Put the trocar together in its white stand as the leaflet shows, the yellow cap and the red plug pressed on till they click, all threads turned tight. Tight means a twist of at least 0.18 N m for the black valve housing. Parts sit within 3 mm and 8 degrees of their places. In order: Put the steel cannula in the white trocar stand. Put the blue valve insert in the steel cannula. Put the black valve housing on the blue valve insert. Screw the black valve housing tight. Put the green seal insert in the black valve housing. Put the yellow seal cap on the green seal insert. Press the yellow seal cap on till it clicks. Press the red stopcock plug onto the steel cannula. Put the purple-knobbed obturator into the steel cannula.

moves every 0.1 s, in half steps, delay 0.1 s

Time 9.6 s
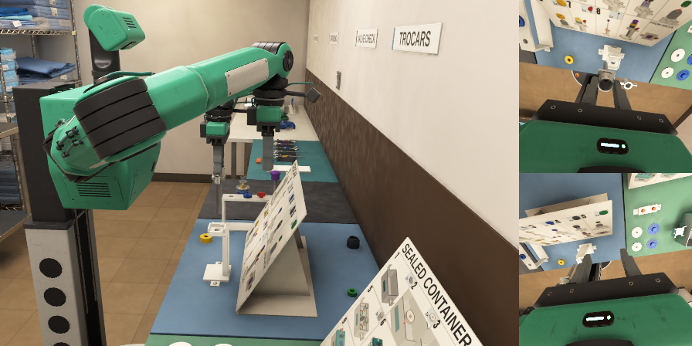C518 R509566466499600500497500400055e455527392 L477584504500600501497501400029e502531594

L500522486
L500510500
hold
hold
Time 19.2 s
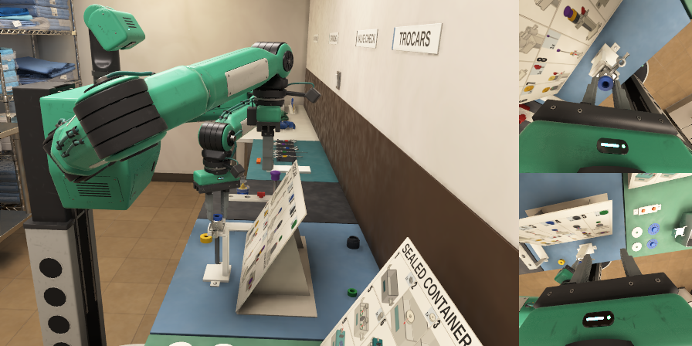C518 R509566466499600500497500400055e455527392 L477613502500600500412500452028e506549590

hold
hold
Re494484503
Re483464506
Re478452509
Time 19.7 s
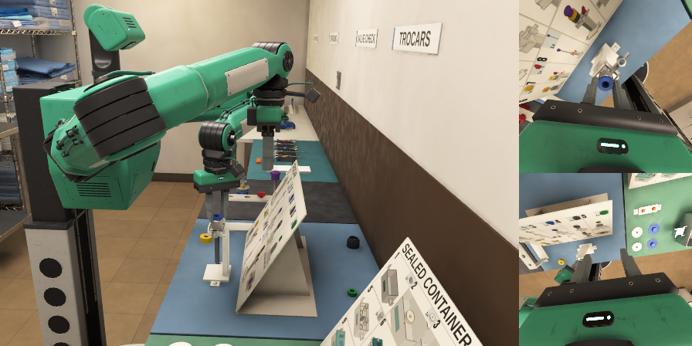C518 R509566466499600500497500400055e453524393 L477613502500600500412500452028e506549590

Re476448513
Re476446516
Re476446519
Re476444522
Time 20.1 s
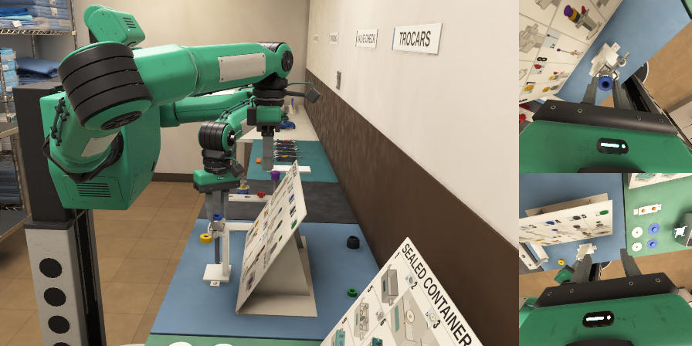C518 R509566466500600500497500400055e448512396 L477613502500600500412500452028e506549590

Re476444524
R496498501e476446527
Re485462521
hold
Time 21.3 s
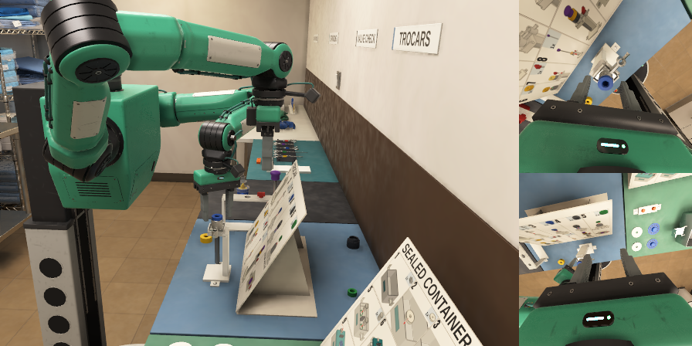C518 R508566466500600500497500400055e443502401 L477613502500600500412500452055e506549590

L500464503500492500500e497476506
L507452507500468500500e496466513
L520446511500444500500e495462520
L537442519499426499500
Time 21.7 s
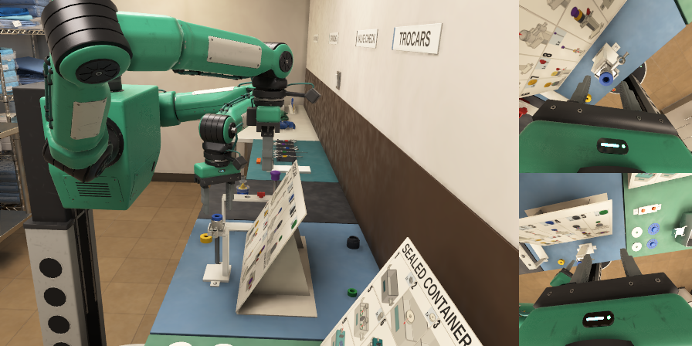C518 R508566466500600500497500400055e443502401 L478606502500600500420500440055e505543592

L553442526500416497500
L564446534501408499500
L571452535500406500500e490464545
L576458537499404499500e488464544
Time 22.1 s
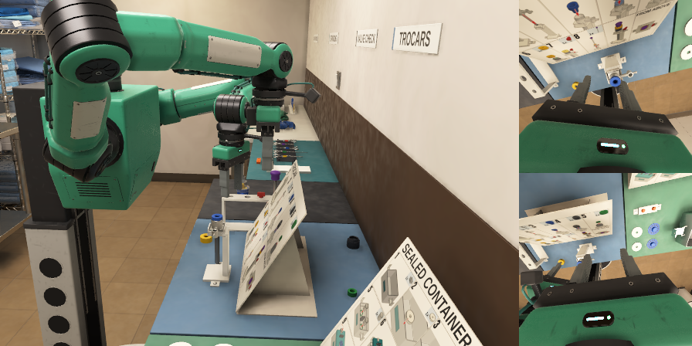C518 R509566466500600500497500400055e443502401 L490594507501600500470500405055e504535601

L578462537500404497500e488468538
L578466537500404497500e489476534
L580470538499402499500e489478531
L583474541499402499500e489480528
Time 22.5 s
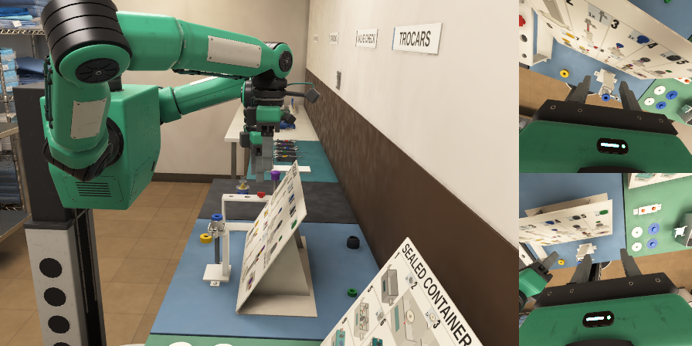C518 R509566466500600500497500400055e443502401 L507587514502600500538499407055e501529609

L583478541499402499500e491484524
L584482539499402499500e492486517
L584484539499402499500e493488513
L586488541499402499500e494492509
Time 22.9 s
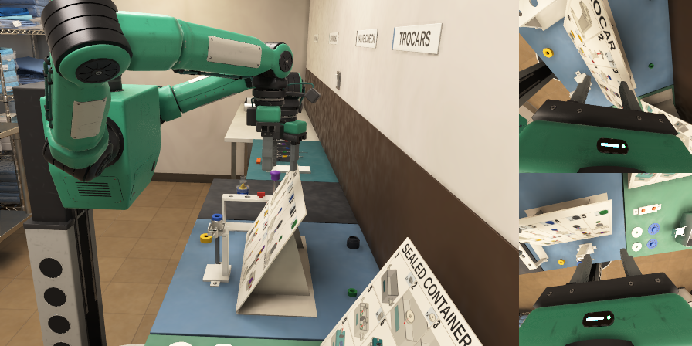C518 R509566466500600500497500400055e443502401 L525583522502600500589498454055e499526614

L586492541497402497500e499498504
L586498541497404497500
L586502541499404499500e501502493
L583510541499404499500e503500486
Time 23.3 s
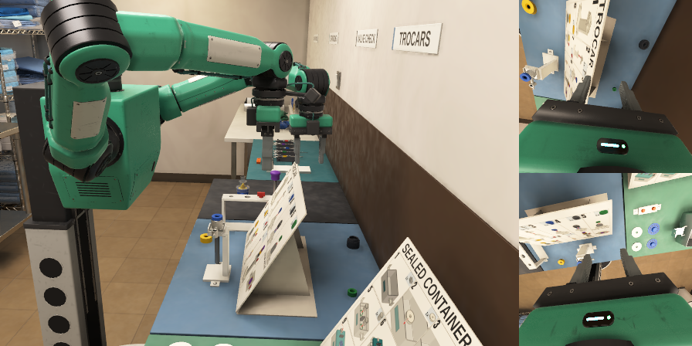C518 R509566466500600500497500400055e443502401 L543582530503600500597497523055e499525614

L583512538497404497500
L580520538497404497500
L577528538497404497500e512524479
L573536537497406497500e514526474
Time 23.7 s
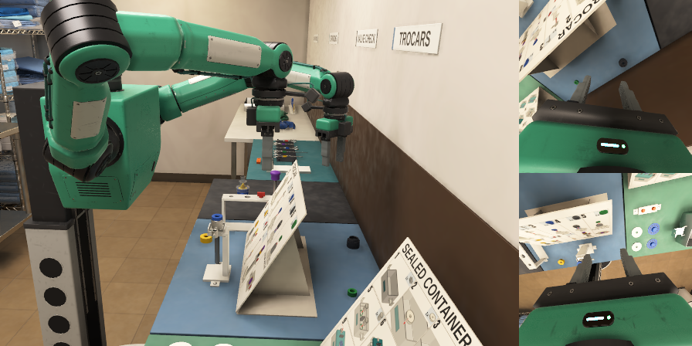C518 R508566466500600500497500400055e443502401 L561585538504600500560498580055e500528611

L570546534497414497500e514532471
L564560531497432497500e518546473
L556574529499454499500e519554471
L544592523499478499500e518562476
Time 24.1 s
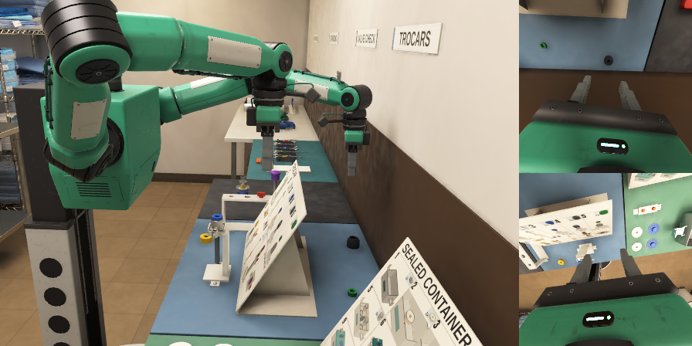C518 R509566466500600500497500400055e443502401 L576596544505600500508500600055e503535606

L530606518e517568480
L514614508e514570486
L503618506e512570487
L497624503e511574483
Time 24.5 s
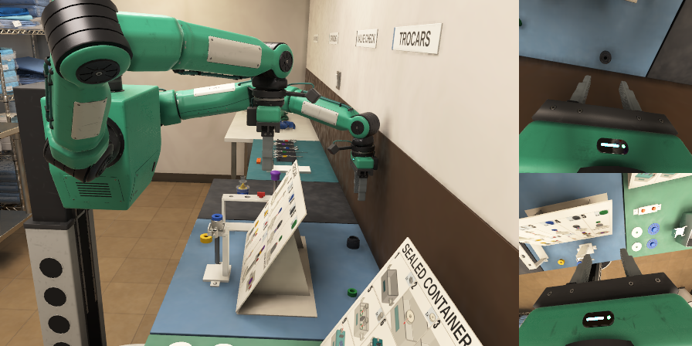C518 R509566466500600500497500400055e443502401 L582618547505600500503500600055e506549604

L496618501e507572481
L496594501
L497560503
L497526503
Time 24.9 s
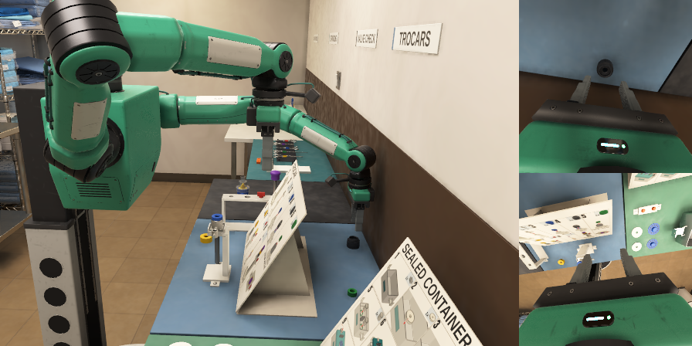C518 R509566466500600500497500400055e442502401 L582641547505600500503500600055e507560602

L496506501
hold
hold
L494508500
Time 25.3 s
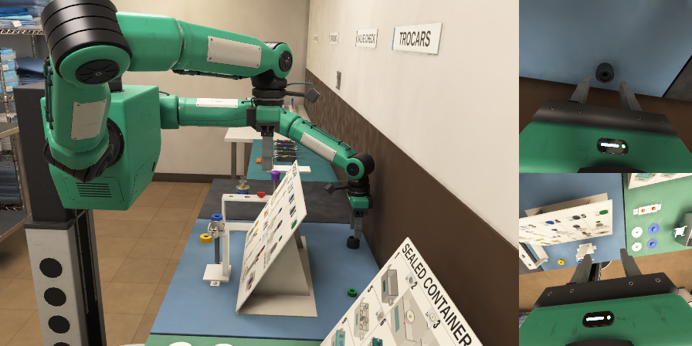C518 R508566466500600500497500400055e442502401 L582643547505600500503500600055e507561602

L491518497501498501500
L491532497
L496536501500500500500
L497536503
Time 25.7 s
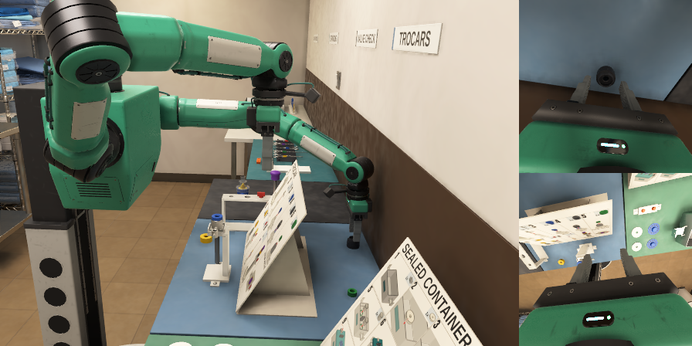C518 R509566466500600500497500400055e442502401 L581648546504600501502499600055e507565600

L497526503
L496516501
hold
hold
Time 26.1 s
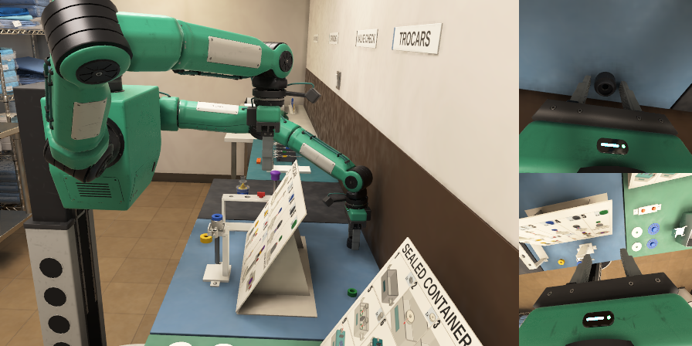C518 R509566466500600500497500400055e442502401 L581653546505600500502500600055e507568600

hold
hold
R507496504500506500484 L499496501500500500460
R520498508500514500500e527504509 L499496501500500500460
R551516519499534499500e561522517 L497498503500500500460
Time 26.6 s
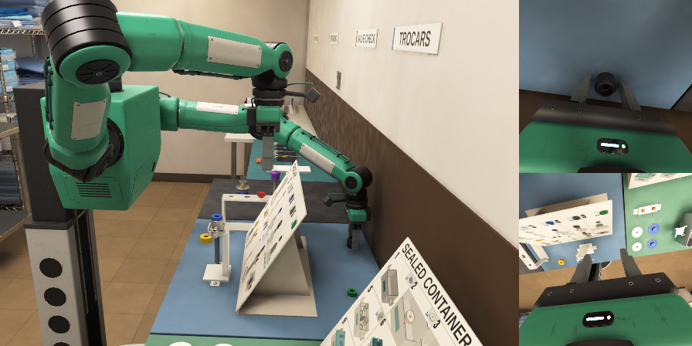C518 R510565466500600500494500400043e444502401 L581653546505600500502500600040e507568599

R583538527499552499500e590542525 L497500503500500500490
R600556532500562500500e598542539 L499500501500500500490
R601564531501566499500 L499498501500500500490
R597570529500568497500 L496492501
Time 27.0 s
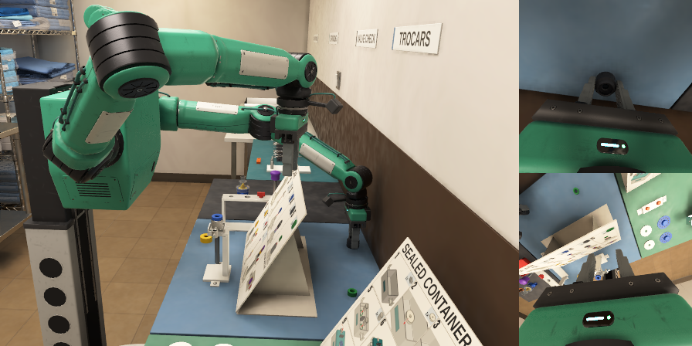C518 R527574471499600500459499409039e462509409 L581653546504600500502500600038e507567599

R594574529500570497500e584542554 L496480501
R591578529501570499500e584550556 L499448501499496501500
R588584527501568499500e576546562 L499420501499494501500e501454504
R584586525500566497500e573558559 L496394501499492501500e500440508
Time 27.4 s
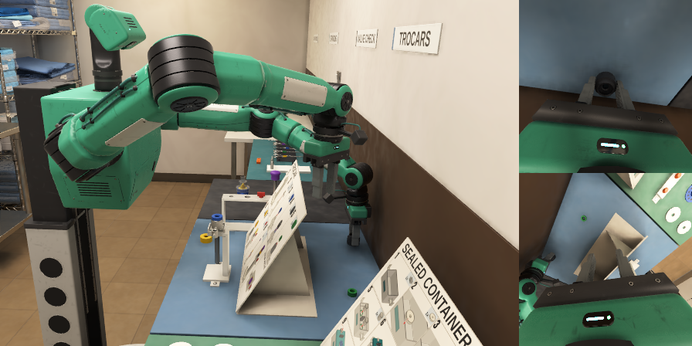C518 R547590476499600500420499440039e478517420 L581646546504600500501500600038e507561601

R577590524500566497500e569570555 L496378501500490500500e497436509
R565596521500566497500 L494372500500488500500e496438504
R554602516500566497500 L491376497499490501500e493440502
R534606511500564497500e542576529 L480380495499490501500e492440503
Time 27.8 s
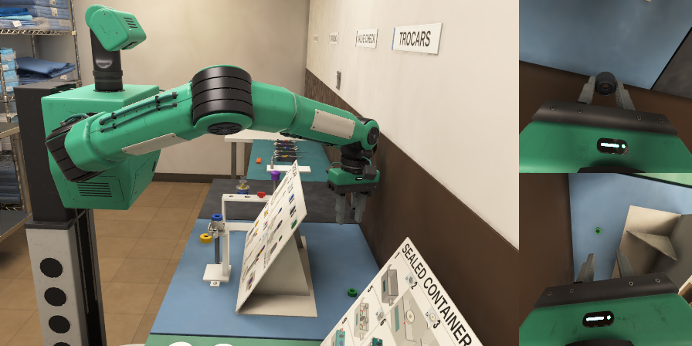C518 R562610481499600500402499483039e490529431 L581622546504600500494500600038e506546604

R514612505500564497500e531580516 L464388488500490503500e489440506
R503622500500566497500 L449398478501490501500e486440506
R499620499500566497500e521582512 L436406471500490500500e483442512
R497600500501556499500e517578508 L422416469499490501500e482442513
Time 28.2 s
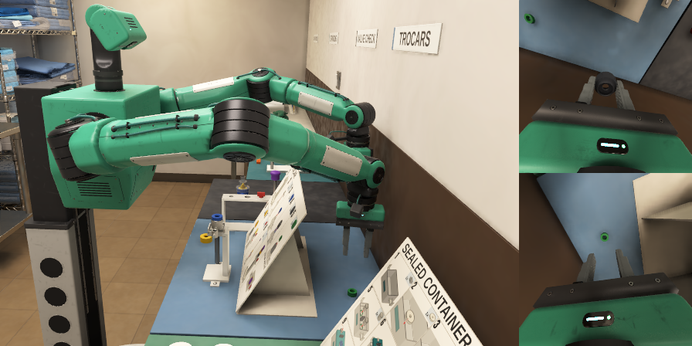C518 R566634481500600500404500529039e495544433 L573600543503600500487500599038e502532608

R497574500501542499500 L413428466499490501500
R499536501499522499500 L405438461499490501500
L399448458500490503500
L393458455500490503500e482458499
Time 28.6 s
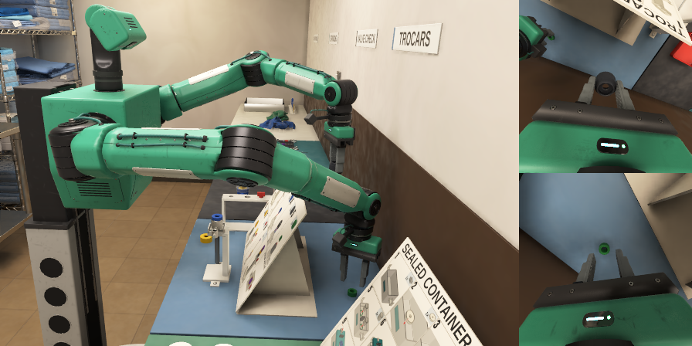C518 R566648481500600499415500552039e496551435 L555586535503600500479501598038e497521612

R497496500501500499500 L390466452499490501500e481458493
L389476451499490501500e481462490
L386484451500490503500e484468485
L386492451500490503500e487472479
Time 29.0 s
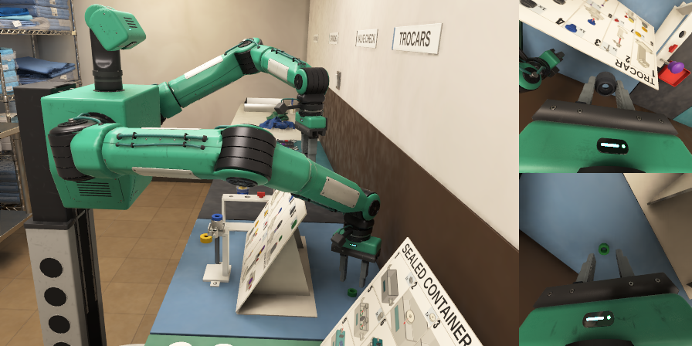C518 R566648481500600500415500552039e496551434 L532580526502600500472501596038e493511610

L386498451499490501500e488474475
L386506451499490501500e490476468
L387516453499490501500e492480462
L390524452499490501500e492484456
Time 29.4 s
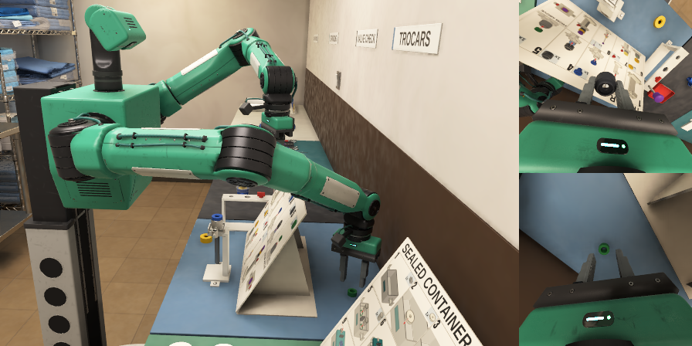C518 R566648481500600500415500552039e496551434 L509581516502600500465500594038e490505604

R499498501 L393534455500490503500e493488449
L399544458500490503500
L407556461499490501500
L422570469499490501500
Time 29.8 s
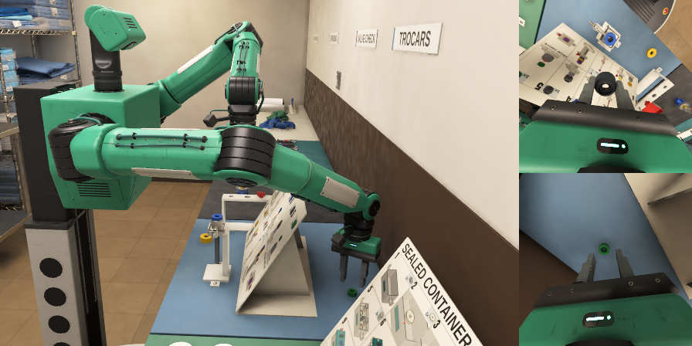C518 R566648481500600500415500552039e496551434 L488589506500600500458500591038e488503593

L439578477499490501500
L460572487500492500500e508518455
L480554495500496500500e506514467
L492528500
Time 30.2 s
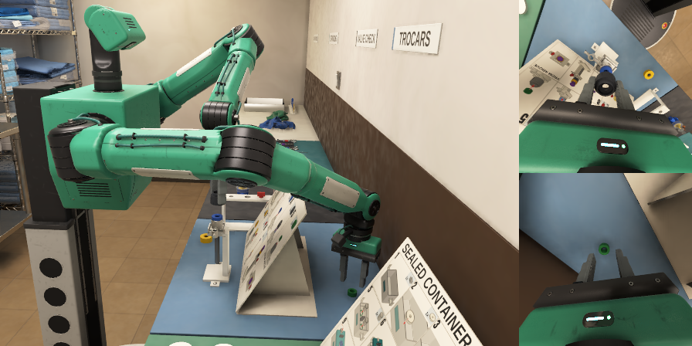C518 R566648481500600500415500552039e496551434 L477604502500600500453500588038e489506583

L497508503
hold
hold
R499514499 L500514503
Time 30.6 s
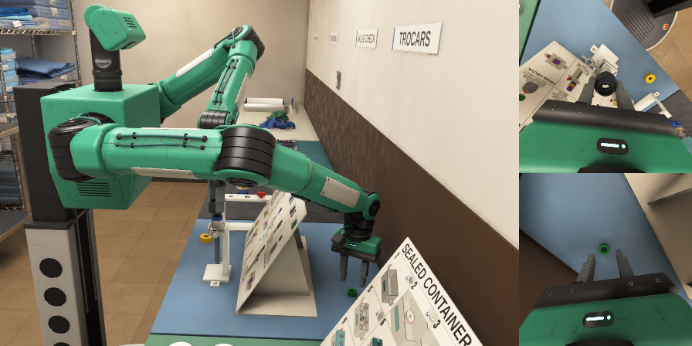C518 R566648481500600500415500552039e496551434 L477607502500600500452500588038e489506582

R500528494 L503530506
R499532496 L503534506
R500524500500500500500 L500526503
R497512503 L496514501
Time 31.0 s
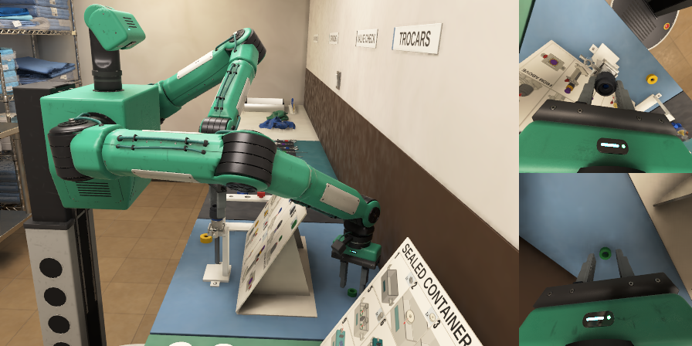C518 R566653480500600500415500552039e497555435 L478612502500600500452500588038e491509581

L496504501
hold
hold
hold
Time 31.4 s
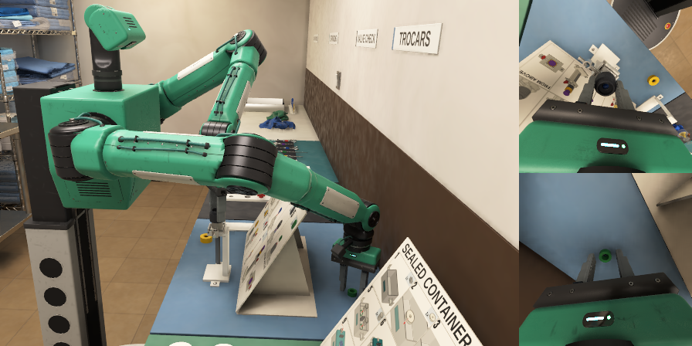C518 R566654480500600500415500552039e497555435 L477614502500600500453500588038e491509580

hold
hold
R499496501
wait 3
L499502501500532500500
L499502501500568500500e519530512
L500502503499596499500
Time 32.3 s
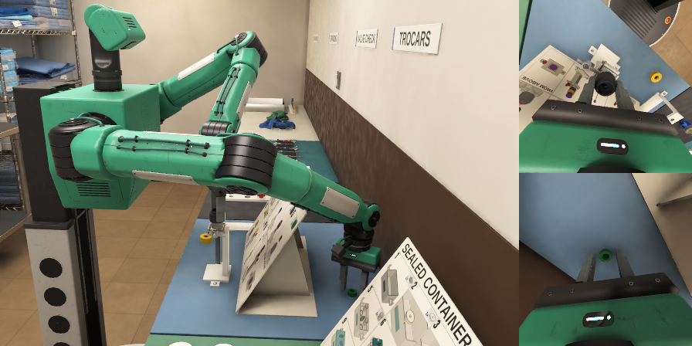C518 R566654480500600500415500552039e497555435 L477614502500600500473499596038e493512581

L500502503499610499500e526542517
L500502503499616499500
L500504503500618500500e524544515
L499504504500618500500
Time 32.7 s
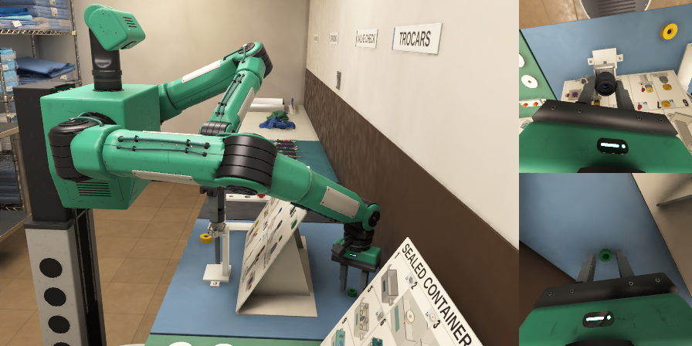C518 R566654480500600500415500552039e497555435 L477614502500600500551500586038e498520584

L499504504500620500500e519542512
L499504504499620501500
L499504504499620501500e516540512
L499504504499618501500
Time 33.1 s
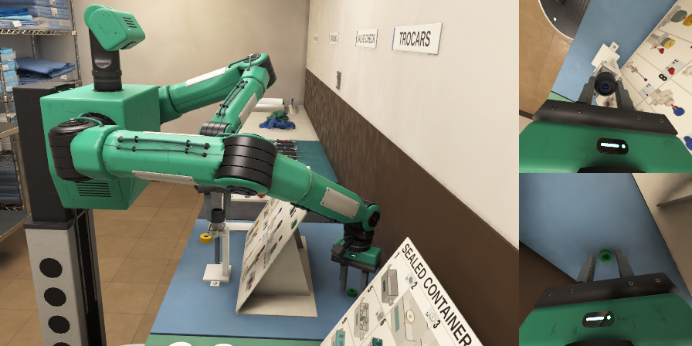C518 R566654480500600500415500552039e497555435 L477614502500600500598500519038e501527587

L499504504500618500500e513536510
L500504506500618500500
L500504506500620500500e510532507
L500504506500620500500
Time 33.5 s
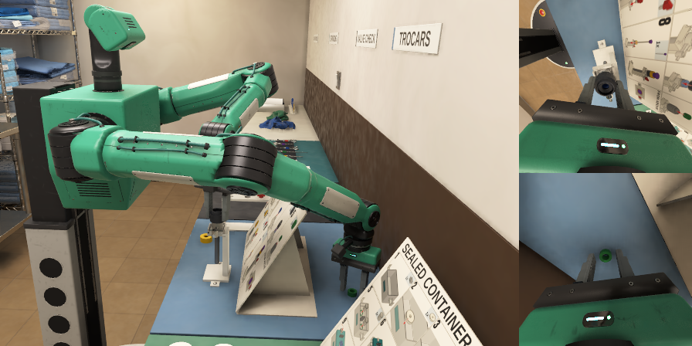C518 R566654480500600500415500552039e497555435 L477614502500600500580500439038e503534588

L500504506500618500500e509528508
L501504504500618500500
L501504504500620500500e507528507
L501504504500620500500
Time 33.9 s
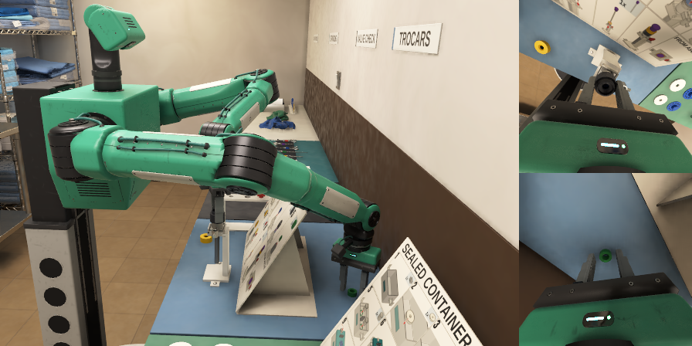C518 R566654480500600500415500552039e497555435 L477614502500600499508500400038e504539589

L501504504501620499500e506524503
L501504504501618499500
L501504504501620499500e504520501
L501504504500620500500
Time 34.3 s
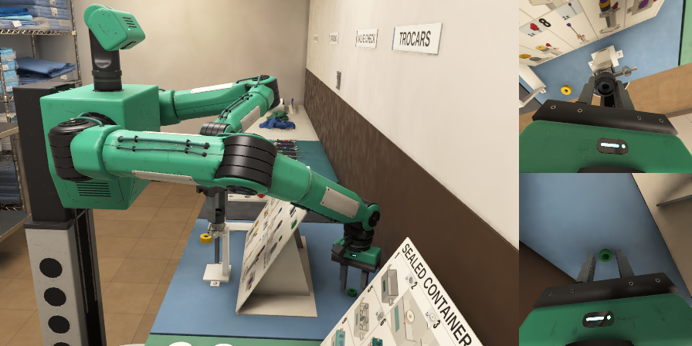C518 R566654480500600500415500552039e497555435 L477614502500600500431500428038e505543590

L501504504500616500500e503518503
L501504504501600499500
L501504504501578499500
L501504504501544499500
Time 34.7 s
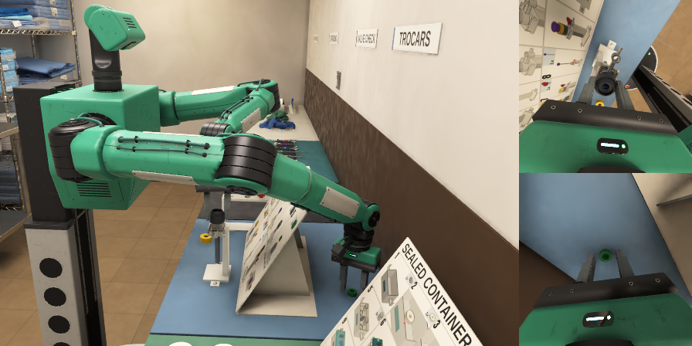C518 R566654480500600500415500552039e497555435 L477614502500600500400500491038e506546590

L501504504500518500500
hold
hold
L499498501500500500500
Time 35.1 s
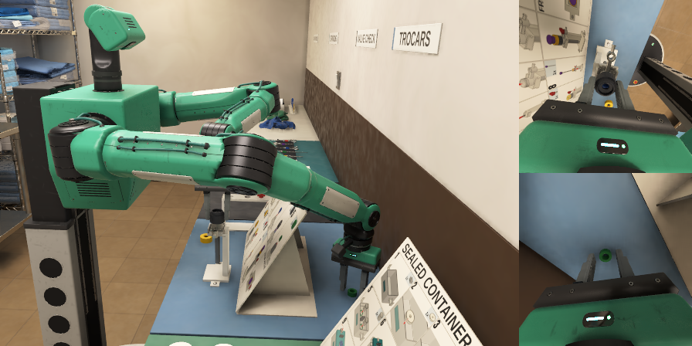C518 R566654480500600500415500552039e497555435 L477614502499600499400499499038e506547590

hold
hold
hold
L499498501500500500512
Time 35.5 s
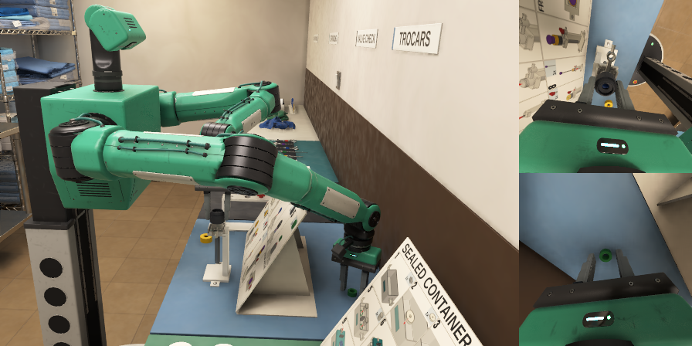C518 R566654480500600500415500552039e497555435 L477614502499600500400499498038e506547590

hold
hold
L497500503
L497500503499498499500
L499500504501474499500
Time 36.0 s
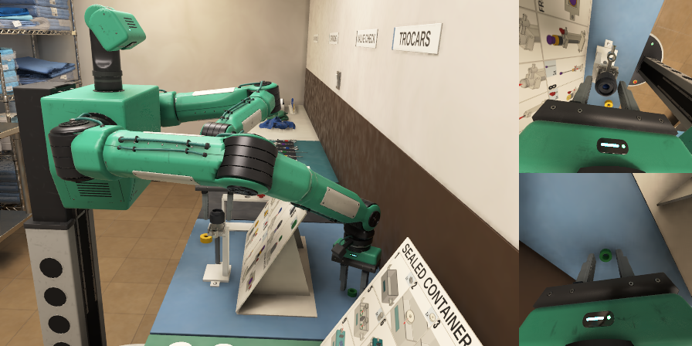C518 R566654480500600500415500552039e497555435 L477614502499600500400499498050e506547590

L500502503503440497500
L500502503501410499500e499488501
R499498501 L499500501500392500500
L497498503500384500500
